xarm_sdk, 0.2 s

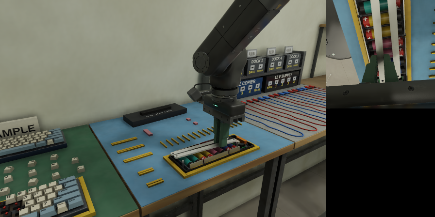R 413 9 45, 0 0 -100, 100 -7 0, 11. Base. Camera 17 410 337, 82 -46 -34, -50 -87 -2
arm.set_servo_cartesian([412.8, 9.3, 44.6, -179.9, 0.0, 86.0])
arm.set_gripper_position(86)
base.move(0.0, 0.0, 0.0)

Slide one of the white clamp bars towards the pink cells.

arm.set_servo_cartesian([409.9, -0.3, 48.3, -179.9, 0.0, 89.5])
arm.set_gripper_position(55)
base.move(0.0, -0.1, 0.0)
